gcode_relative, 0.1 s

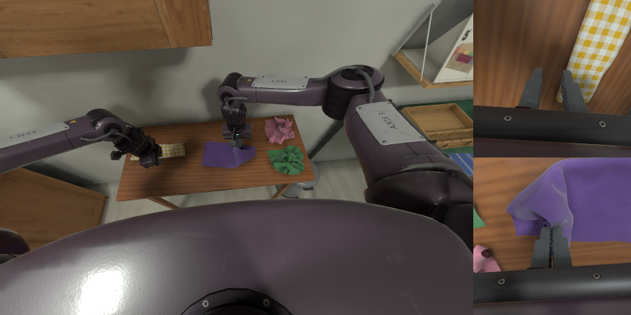R 487 -53 855, -2 -9 -100, 12 99 -9, 2. L 453 297 842, 18 0 -98, 97 18 17, 23. Base. Head -6 63. Camera 119 -5 1456, 45 -5 -89, -10 -99 0

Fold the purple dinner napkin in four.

T1 G91 G1 X-0.9 Y-4.7 Z-2.9 A0.5 B-0.3 C0.5 S3.5
